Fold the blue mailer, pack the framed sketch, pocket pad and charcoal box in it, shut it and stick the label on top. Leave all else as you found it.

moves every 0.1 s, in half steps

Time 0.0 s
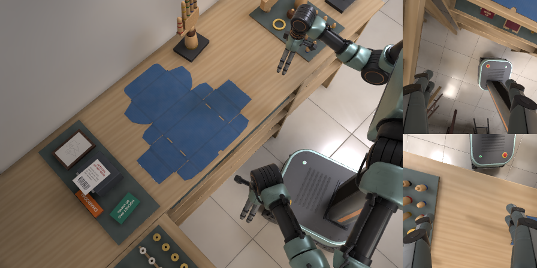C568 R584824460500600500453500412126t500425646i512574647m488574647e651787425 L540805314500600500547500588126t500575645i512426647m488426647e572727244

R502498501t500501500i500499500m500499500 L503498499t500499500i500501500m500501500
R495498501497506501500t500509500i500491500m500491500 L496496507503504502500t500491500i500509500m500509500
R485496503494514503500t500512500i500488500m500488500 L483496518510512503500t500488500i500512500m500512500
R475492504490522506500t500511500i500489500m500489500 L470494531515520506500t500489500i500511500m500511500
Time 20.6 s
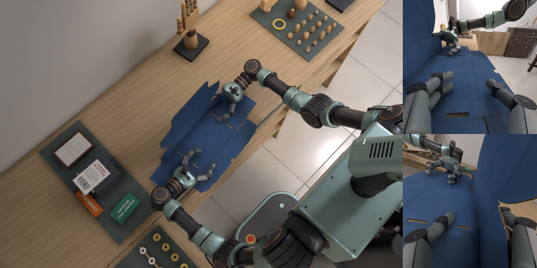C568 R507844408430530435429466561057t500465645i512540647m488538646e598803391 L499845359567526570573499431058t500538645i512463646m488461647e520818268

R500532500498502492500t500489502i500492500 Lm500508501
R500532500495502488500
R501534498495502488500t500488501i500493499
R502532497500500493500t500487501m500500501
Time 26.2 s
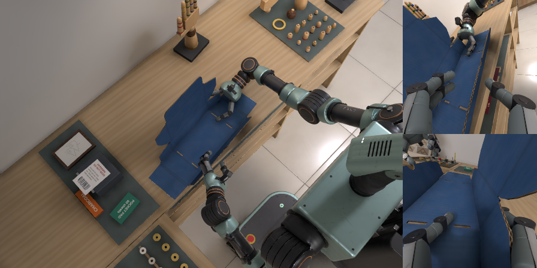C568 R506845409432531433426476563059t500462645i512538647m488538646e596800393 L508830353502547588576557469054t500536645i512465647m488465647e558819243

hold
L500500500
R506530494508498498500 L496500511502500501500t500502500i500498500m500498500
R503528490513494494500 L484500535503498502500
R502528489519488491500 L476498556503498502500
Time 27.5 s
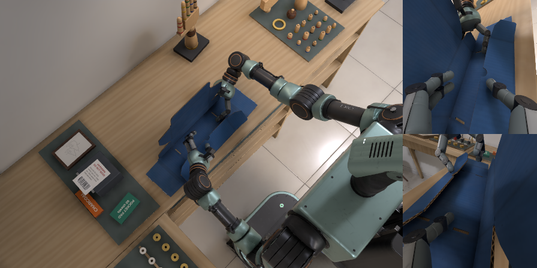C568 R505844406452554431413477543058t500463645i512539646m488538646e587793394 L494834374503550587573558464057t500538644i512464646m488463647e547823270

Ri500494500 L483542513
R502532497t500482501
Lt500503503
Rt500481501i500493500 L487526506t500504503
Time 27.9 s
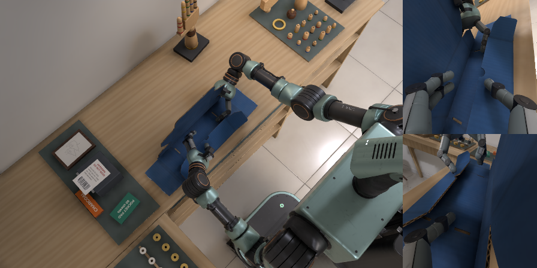C568 R505844406451554431413476542056t500465645i512539646m488538646e587793394 L494835374504552586574556463054t500535644i512464646m488463647e545823271

Rt500480500 L495504497497498510500t500505503
Ri500493500 L506488482
L518476469501500505500t500505502
L533474452t500499500i500501500m500502500
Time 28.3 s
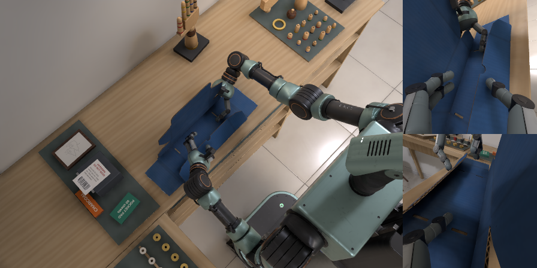C568 R504844407452554430412477543060t500460644i512537647m488538646e587793394 L496832371503553585573557462059t500539647i512464646m488463647e548823268

Rt500485501 L546480441502502501500
Ri500496500 L552490436t500496499
Rt500486502 L550498432501502498500t500498499i500501500
Ri500496500 L538502444502502497500
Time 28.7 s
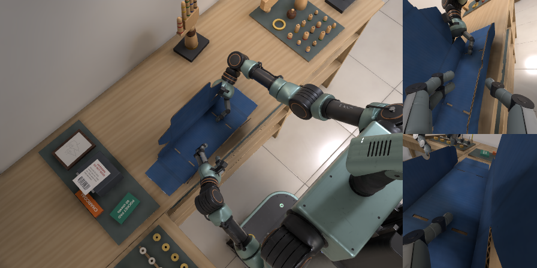C568 R504844407452554431412477543060t500461644i512537647m488538646e587793394 L506829357504553585573557462055t500536646i512464647m488465647e555821252

Rt500486502 L519502472
Rt500486502
hold
hold
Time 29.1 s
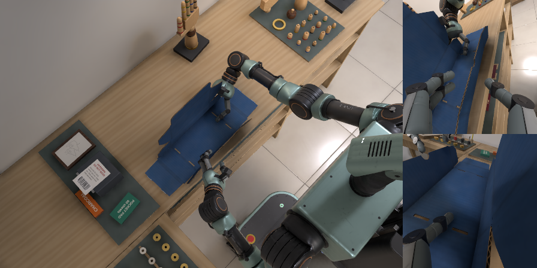C568 R504844407452554431412477542059t500462645i512538647m488538646e587793394 L508830354505552585573556462054t500536646i512465647m488465647e555820246

Rt500486501
Ri500495499
Rt500487501 L496502502
hold
L498502503
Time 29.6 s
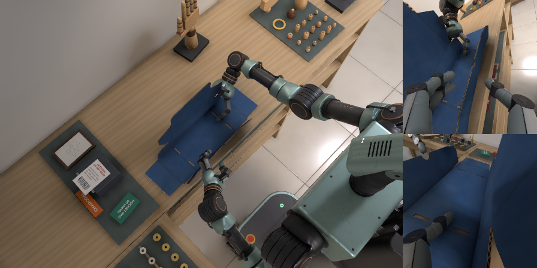C568 R504844407453554430412478542059t500462645i512538646m488538646e587793394 L508830354505552585573556461054t500536646i512465647m488465647e555820246

hold
hold
hold
L490502522506512494500
L477504542513524487500
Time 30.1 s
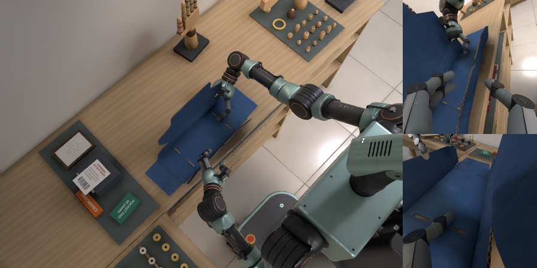C568 R504844407453554431412477542059t500463645i512539646m488538646e587793394 L508830355509550586573556460054t500536646i512465647m488465647e552821247

L469504552517528482500
L472502551516524484500
Rt500487501i500494500 L485498554511516490500
L499496557
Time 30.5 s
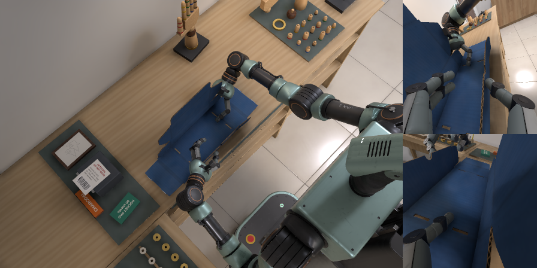C568 R504844407453554430412478542059t500462645i512538646m488538646e587793394 L503830366528539588571553454055t500537646i512465647m488465647e539822258

L507498560
L508502558498500499500
L500510556
L491518550
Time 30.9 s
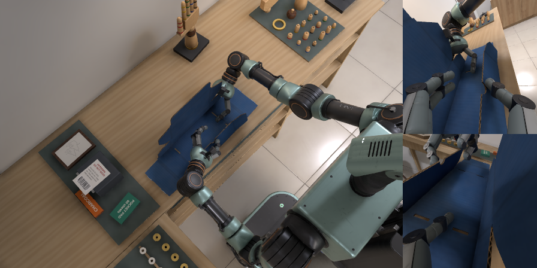C568 R504844407453554430412478542059t500462645i512539647m488538646e587793394 L504831379530539587571552453055t500537646i512465647m488465647e541822272

Rt500488501 L485528537t500499499
Ri500493499 L481534528497500501500
L482534519t500499500
Ri500493500 L485534514
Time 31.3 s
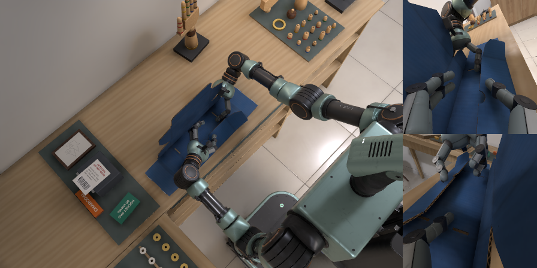C568 R504844406452554431412477542058t500463645i512538646m488538646e587793394 L501835384531539587571551452055t500537645i512465647m488465647e538821278

Rt500487502 L486542512498498503500
L486552512t500498501
Rt500484502 L486552512
Ri500491499 L483550513497496510500t500500502
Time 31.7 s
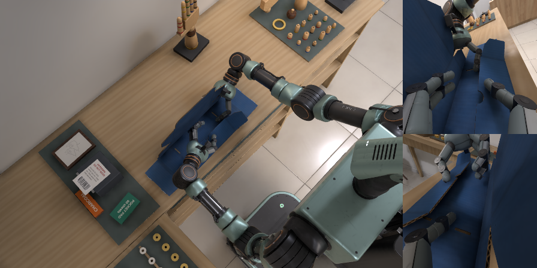C568 R505844406452555432413476542056t500466645i512540647m488538646e587793394 L501836384533538586572549451052t500534644i512465647m488465647e537821279

Rt500482502
Rt500481502i500490499 Lt500502503
Rt500480501
Lt500502503
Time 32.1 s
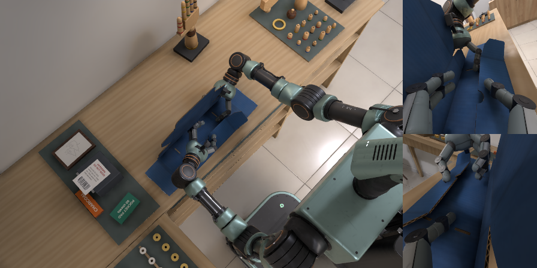C568 R505844406452555432413476542056t500465645i512539647m488538646e587792394 L501836384534539586572547450053t500535645i512465647m488465647e536821280

Rt500479501i500490498 Lt500503503
hold
Ri500490498
Rt500479501 L488546512
Rt500478501 L489540510t500503503
L490536508
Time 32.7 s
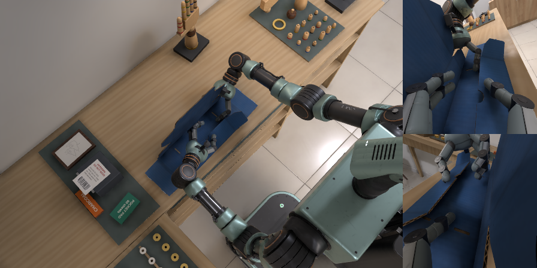C568 R505844406452555431412476542057t500464645i512538646m488538646e587792394 L501836384534539585572547450053t500535646i512465647m488465647e536821279

Rt500478500 L491532507t500504502
Ri500491499
Lt500505501
Lt500505501
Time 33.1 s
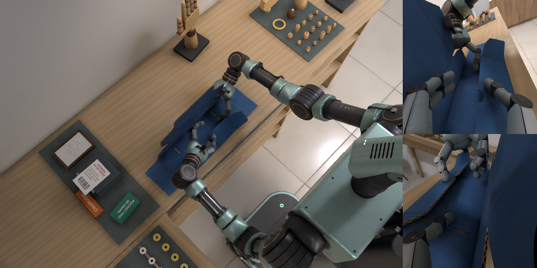C568 R504844406452555431412476542058t500463645i512537646m488538646e587793394 L501836384533539586572548450053t500535646i512465647m488465647e537821279

hold
Ri500493499 Lt500505501
Lt500506501
Ri500493500
Lt500506501
Rt500480501
Ri500494500 Lt500506500
Ri500494499
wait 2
Lt500506502
Ri500495499
hold
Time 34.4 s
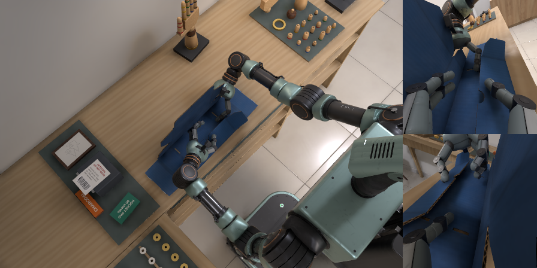C568 R504844406452555431412476542058t500463645i512537646m488538646e587793394 L501836384532539586572549451054t500536645i512465647m488465647e537821279

hold
Lt500507502
hold
hold
Ri500495500
hold
Rt500480501
hold
hold
Ri500495499
Lt500508502
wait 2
L491534507
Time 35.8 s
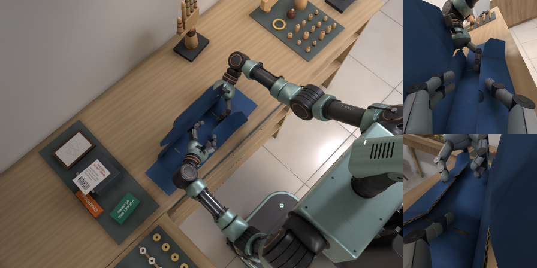C568 R504844406452555431412476542058t500463645i512538646m488538646e587793394 L501836384532539586572549451054t500536646i512465647m488465647e537821279

hold
hold
Ri500496500
hold
hold
Ri500495500
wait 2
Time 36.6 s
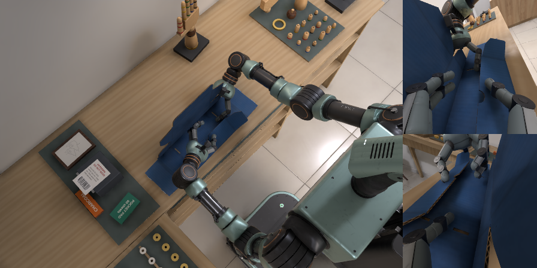C568 R504844406452554431413476542058t500463645i512538647m488538646e587793394 L501836384532539586572549451054t500536645i512465647m488465647e537821279

Lt500507501
hold
hold
hold
Lt500506502
hold
hold
hold
Lt500506501
Ri500494499
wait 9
Rt500480502
Lt500505502
hold
hold
hold
Rt500480500
Lt500506501
hold
hold
hold
hold
hold
Rt500479500
hold
Lt500505501
hold
hold
hold
Ri500494500 Lt500505502
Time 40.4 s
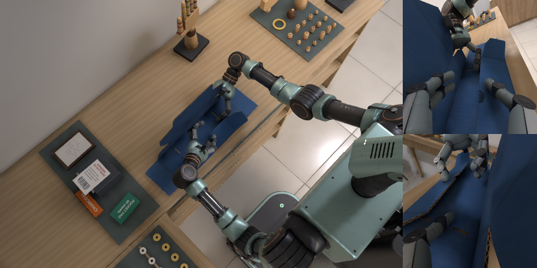C568 R504844406452555431413476542058t500463645i512538647m488538646e587793394 L501836384532539586572549451054t500535645i512465647m488465647e537821279

Rt500480500
hold
hold
hold
hold
hold
hold
hold
hold
Ri500493499
hold
hold
hold
Ri500494499
hold
hold
hold
hold
hold
hold
hold
hold
Lt500506502
hold
hold
hold
Lt500506501
Ri500494500
hold
hold
hold
hold
hold
hold
hold
hold
hold
hold
Ri500494499
hold
hold
Rt500480501
hold
hold
hold
Lt500505501
hold
hold
Lt500505502
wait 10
Ri500494500
hold
hold
hold
hold
Lt500506501
hold
Ri500494499
hold
hold
hold
hold
hold
hold
hold
hold
Lt500505502
hold
hold
hold
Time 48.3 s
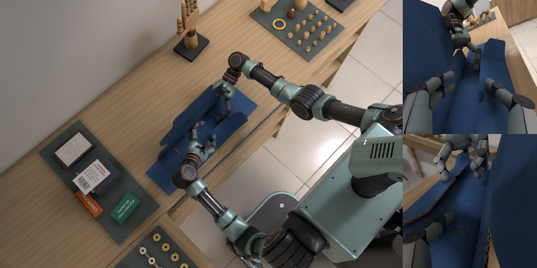C568 R504844406452555431413476542058t500463645i512538647m488538646e587793394 L501836384532539586572549451053t500535645i512465647m488465647e537821279

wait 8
Lt500506501
L491532507
L495520504
Rt500481501 L501506498
L509490485
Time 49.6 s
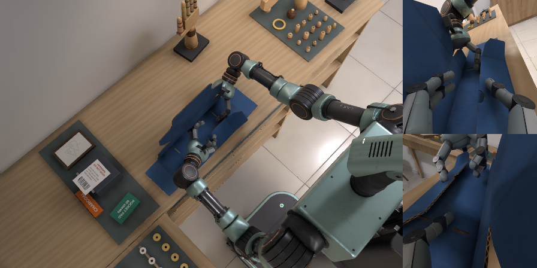C568 R504844407452554431412477542059t500462645i512538646m488538646e587793394 L501835384531541586571550451055t500537646i512465647m488465647e538822279

L514478469t500505501
Rt500483501i500495500 L514476453t500502500
L513484447t500499500
Rt500484501 L510490443t500498500
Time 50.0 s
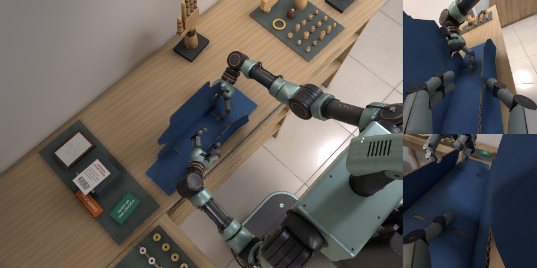C568 R504844407453554431412478542060t500461645i512538646m488538646e587793394 L504831375530541586571551451059t500541646i512465647m488465647e541823269

L510496443t500497500
Rt500485501 L510500443t500496499
Rt500485502 L509502445
L509502454
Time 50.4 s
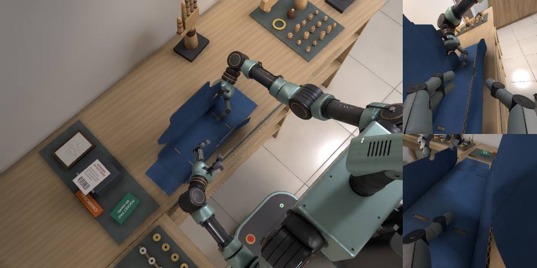C568 R504844407453554431412477542060t500461645i512538647m488538646e587793394 L506831363529541586571552451055t500537646i512465647m488465647e540822254

Rt500486502i500495500 L507502465
Ri500495500 L504502481
Rt500486501 L501502494
hold
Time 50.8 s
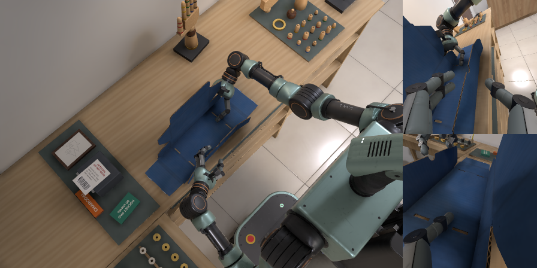C568 R504844407453554430412478542059t500462646i512538647m488538646e587792394 L507831358530541586570552451054t500536645i512465647m488465647e539820247

hold
R509534493502504504500 L486496469497490505500
R510534494501508505500 L476492435495480509500t500496500i500503500m500503500
R512534495500510507500t500487500 L475490420495476509500t500498500m500502500
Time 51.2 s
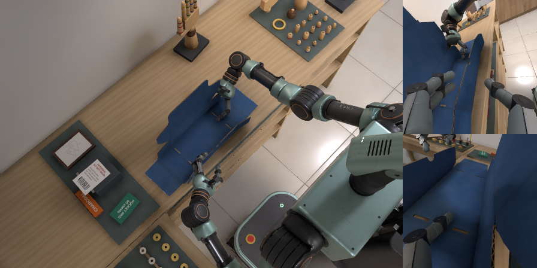C568 R504844407450552431414477545059t500462646i512539647m488538646e588794394 L504830349520544587573553457052t500535645i512466647m488466647e536816236

R512534495498512508500i500494499 L475490420497476510500t500495499i500504499m500504499
R511534497496514507500 L486498425498482508500t500501500i500501500m500501500
R512532500496514507500 L499510427498490503500t500501500
R512532500498514508500 L506528439497496498500m500499500
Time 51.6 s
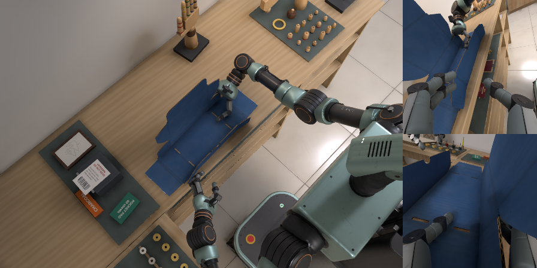C568 R505844408442546433419477554059t500462645i512538647m488538646e592798392 L501831332509547588575555463049t500534645i512467646m488468647e524793209

R513532498498514508500i500494498 L507542453495500492500t500499500m500501500
R510532499499512506500 L499538483493502484500t500496500i500503500m500503500
R510532499500508504500i500494499 L490528506489504475500t500498500i500502500m500502500
R508532498502506504500t500489501 L483520518486506469500t500496500i500503500m500503500
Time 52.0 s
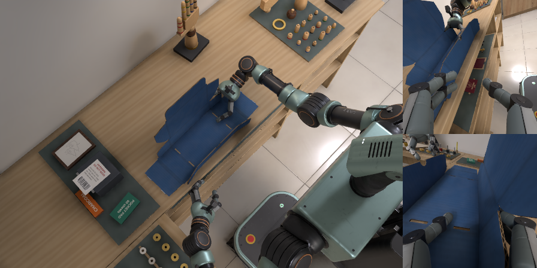C568 R506845408437542435423478560060t500460645i512537646m488538646e596802391 L501838329517550585581542459045t500532645i512469647m488470647e522791208

Rt500489502i500495500 L481516521485506466500t500500501i500501500m500501500
Rt500490502i500496500m500500501 L478516522484504468500t500499500i500501500
L481514521487502471500t500501500
Rt500490501 L487508513492502482500
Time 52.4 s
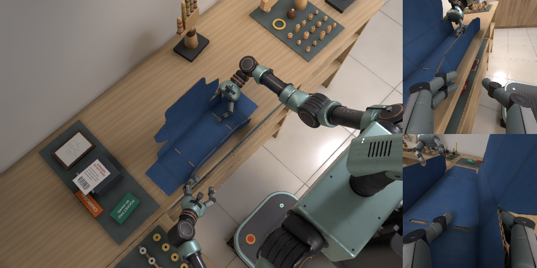C568 R506845408436541435424478561060t500461645i512537646m488539647e596802391 L497841332530553580586520454044t500531646i512470647m488470647e522802219

Rt500491501
Ri500497499m500499499 L498500503498500499500
hold
Rt500491501
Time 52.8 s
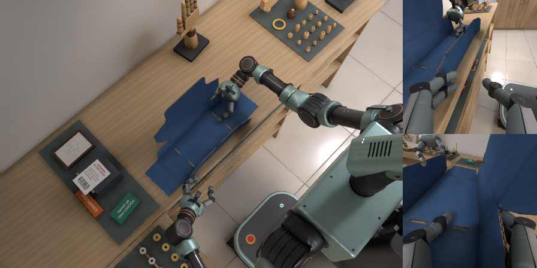C568 R506845408436541435424478561059t500461645i512537646m488537646e596802391 L497841333532553579587517453044t500531646i512470647m488470647e521803221

Ri500497500 L498500503
Rt500492501 L483500513496504502500
Rm500501500 L469498526492506502500
L457496545494504503500
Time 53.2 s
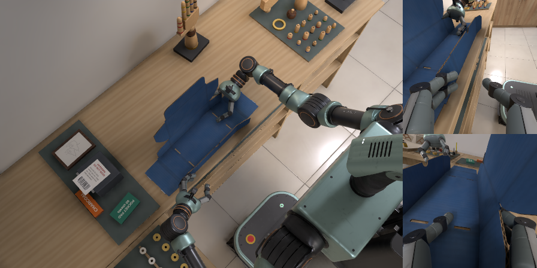C568 R506845408436541435424478561059t500461645i512538647m488538646e596802391 L493840336534556576585516450044t500532646i512471646m488470647e520806226

L459496557t500499500
Ri500496500 L479496567498498503500t500496499i500503499m500503499
Rt500492501 L504498568t500492498i500505499m500505499
L521498559498498503500t500489497i500507499m500505499
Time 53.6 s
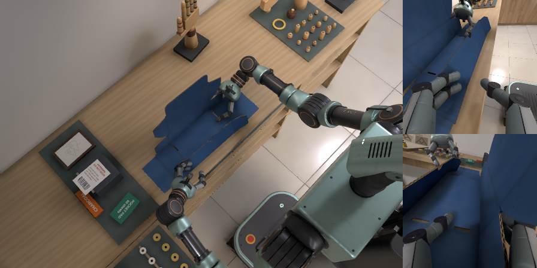C568 R506844408436541435424478561059t500463645i512539647m488538646e596802391 L490840348531557576586517451031t500526644i512477645m488479644e521814243

R505532496 L525500545498498503500t500493499m500501501
R503532495i500495500 L521502531498500503500t500493499i500504500m500501501
L516506524499500502500t500496500m500498502
Ri500494500 L513506522499500502500t500494499i500505500m500499502
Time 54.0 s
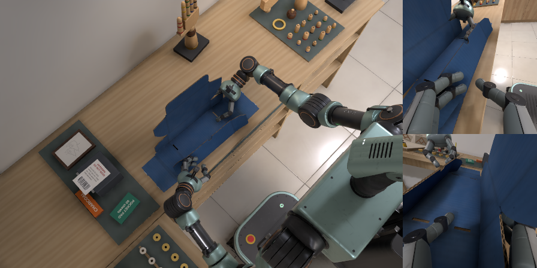C568 R506844408436541435424477561059t500463645i512539647m488538646e596802391 L493839352528559576586520453018t500519643i512481645m488487643e527818249

L512506519t500497500i500503500
Rt500490501i500493499 L510506518499502502500t500495499i500505500m500498502
Ri500493499 L509504512t500498500i500503500
Rt500490501 L509500505t500496499i500504499m500501500
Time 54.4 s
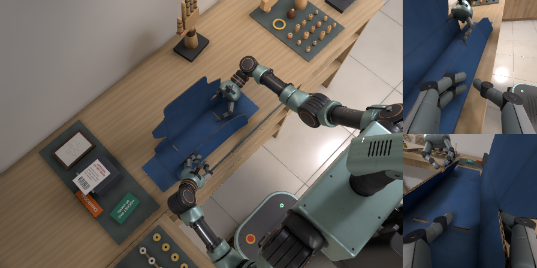C568 R506845408436541435424478561059t500462645i512538647m488538646e596802391 L496839355527560576586521453010t500514643i512486645m488487644e530820252

L508500502499500502500t500498501i500502500m500500501
L508502502498500503500t500496499i500503499m500502500
Rt500490502 L508502502t500496500i500504500m500503500
Lt500496499i500504500m500504500
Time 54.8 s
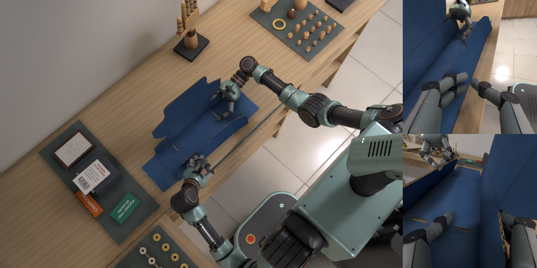C568 R506845408436541435424478561059t500462645i512538647m488538646e596802391 L498839355526561575585522453003t500510642i512489644m488490644e533820252

Lt500497500i500504500m500503500
Ri500493499 Lt500497499i500504499m500503499
L497500501m500502500
L492500498497500501500t500501501i500499501m500498501
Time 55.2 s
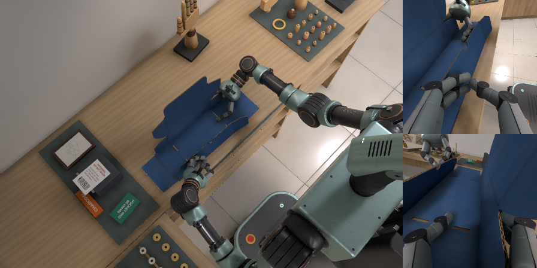C568 R506845409436541435424478561059t500462646i512538647m488538646e596802391 L498839355526561575585522453000t500507641i512493644m488495643e533820252

L489502496496502502500t500508503i500493502m500492503
L485502494496504502500t500513504i500488503m500487503
Rt500489501 L483500493t500509503i500492502m500489503
L483500493497502501500t500509501i500491501m500484502
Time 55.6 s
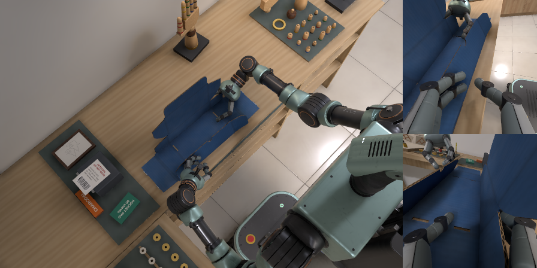C568 R506845408436541435424478561059t500462646i512538647m488538646e596802391 L495840354526563573584522451014t500517645i512484646m488488645e529819251

L483502490497504501500t500504500i500496500
L484502488497504501500t500507500i500493500m500483501
L483502485496504500500t500504500i500496500
L484502484496504500500t500506500i500494500m500486500
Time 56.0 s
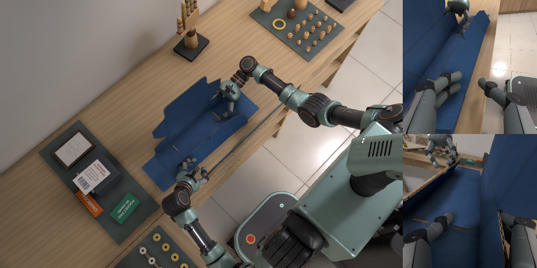C568 R506845408436541435424478561059t500462646i512538647m488538646e596802391 L492840350528565571583521448031t500524645i512477647m488475646e525818249

Rt500489500 L481502482495504501500i500495500m500488500
L469502474494504503500t500505500i500495500m500487500
L453500470494506503500t500504500i500495500m500488501
Rt500489501i500493499 L433496476496506502500i500497500
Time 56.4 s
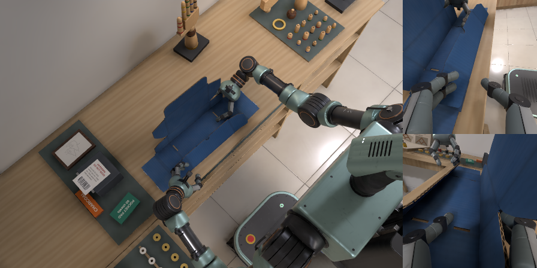C568 R506845408436541435424478561059t500462645i512538646m488538646e596802391 L485839344529568567580521444043t500529645i512471647m488467646e518814245

L416494490496504502500t500502500
L407492508495502501500m500493501
L406496521495502501500m500493502
Ri500494500 L416498541496504502500m500494502
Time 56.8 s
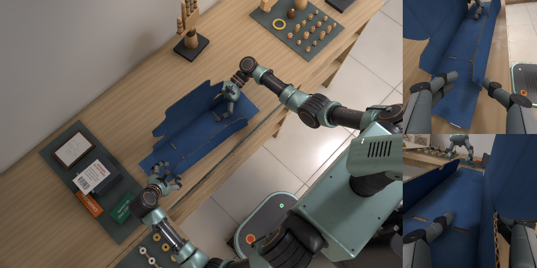C568 R506845408435541436424477561058t500462645i512537646m488538646e596803390 L468838345530570565579520442047t500531645i512471647m488463647e506810253

L424498555496504502500m500505500
Ri500495500 L429498560496502502500m500508499
Ri500496501 L428500562496500502500m500507499
Rt500489502 L431502561496500502500m500504500
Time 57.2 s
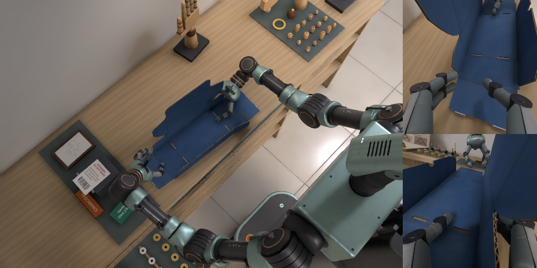C568 R506845408435541436424478562058t500462645i512536647m488538646e596803390 L450838358531572562577519439045t500531645i512471647m488469646e497804274

L436500565496502502500
Ri500497500 L462498564494504503500
L486498559492506502500
L499500537493504500500
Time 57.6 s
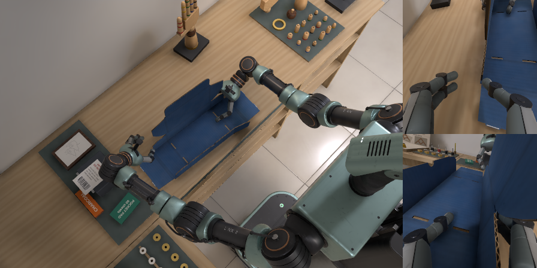C568 R506845408435541435424478561058t500462646i512537647m488538646e597803390 L443838371533574558574518436044t500531645i512471647m488470647e490792293

Rt500489501 L502500513
Ri500497499 L500500500
hold
Ri500497499
